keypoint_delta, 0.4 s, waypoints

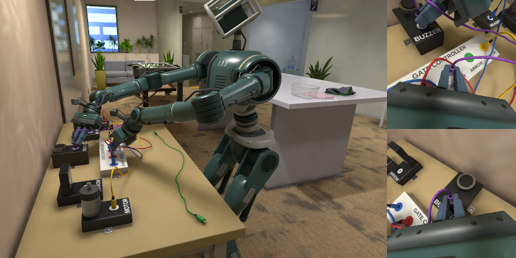R -445 381 951, -24 70 -68, -94 0 34, 11. L -316 410 983, -64 70 31, 44 0 90, 12. Base. Camera 460, 1 32 95, 100 -2 0

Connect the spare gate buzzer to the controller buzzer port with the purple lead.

R502500499513500496483500507 L500499499506500515493500488 B500500500
